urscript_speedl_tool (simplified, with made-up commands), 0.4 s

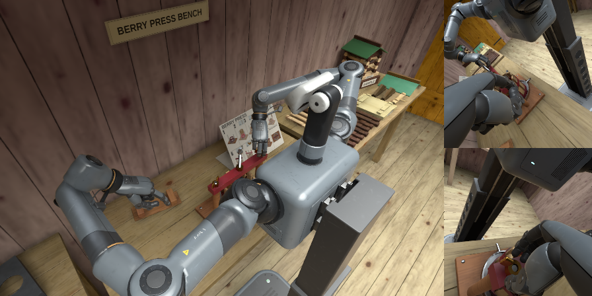R 163 767 865, 0 100 0, -9 0 -100, 32, tips 17 22 124, 26 70 125, 6 71 125, -13 40 65. L -238 653 479, 0 100 0, -89 0 -46, 0, tips 35 -77 94, 30 -110 121, 6 -41 65, -13 -37 59. Base. Camera 1057, -1 66 75, 100 1 0

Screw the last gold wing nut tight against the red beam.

right: speedl(in_tool([0.000, 0.002, -0.069, 0.00, 0.00, 0.00]), a=5)
right: rq_move(171)
right: set_thumb([0.000, 0.000, 0.000])
right: set_index([0.000, 0.000, 0.000])
right: set_middle([0.000, 0.000, 0.000])
right: set_ring([0.000, 0.000, 0.002])
left: speedl(in_tool([0.000, 0.000, 0.000, 0.00, 0.00, 0.00]), a=5)
left: rq_move(255)
left: set_thumb([0.000, 0.000, 0.000])
left: set_index([0.000, 0.000, 0.000])
left: set_middle([0.000, 0.000, 0.000])
left: set_ring([0.000, 0.000, 0.000])
set_base([0.000, 0.000, 0.000])
